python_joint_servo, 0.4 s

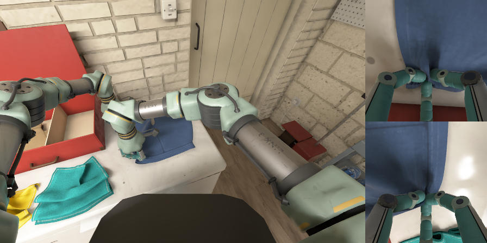R joints 84 -16 -105 71 -119 90 72, 422 183 38, 0 0 -100, -98 18 0, 0, tips 0 -11 144, 4 4 141, -7 4 142. L joints 87 30 -117 53 -96 77 -126, 623 319 12, 0 0 -100, -57 -82 0, 6, tips 0 15 141, 8 -4 139, -8 -4 139. Torso joints 419. Base. Head 0 48. Camera 107 3 602, 66 0 -75, 0 -100 0
right.servo_j([1.458, -0.284, -1.832, 1.242, -2.070, 1.573, 1.262])
right.gripper.move(0.000)
right.move_thumb(0.000, -0.011, 0.144)
right.move_index(0.004, 0.004, 0.141)
right.move_middle(-0.007, 0.004, 0.142)
left.servo_j([1.513, 0.531, -2.047, 0.934, -1.674, 1.338, -2.194])
left.gripper.move(0.006)
left.move_thumb(0.000, 0.015, 0.141)
left.move_index(0.008, -0.004, 0.139)
left.move_middle(-0.008, -0.004, 0.139)
torso.move(0.419)
base.move(0.000, 0.000, 0.000)
head.move(0.001, 0.839)

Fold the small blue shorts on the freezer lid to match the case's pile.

right.gripper.move(0.014)
right.move_thumb(0.000, 0.009, 0.132)
right.move_index(-0.015, -0.008, 0.125)
right.move_middle(0.016, -0.009, 0.124)
left.servo_j([1.514, 0.531, -2.048, 0.934, -1.674, 1.339, -2.194])
left.gripper.move(0.016)
left.move_thumb(0.000, 0.018, 0.145)
left.move_index(0.013, -0.008, 0.144)
left.move_middle(-0.014, -0.008, 0.144)
